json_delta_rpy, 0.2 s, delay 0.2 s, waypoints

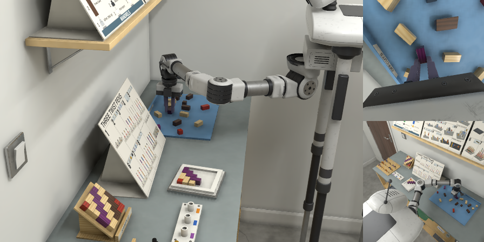R 791 -76 892, -1 1 -100, -100 6 1, 18. Base. Camera 394 1886 1780, 16 -89 -43, -98 -18 1

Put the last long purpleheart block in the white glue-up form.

{"arm": {"position": {"x": -0.1, "y": 1.0, "z": 23.0}, "grip": 0.00}, "base": {"forward": 0.4, "left": 0.1, "turn_left": 0.0}}
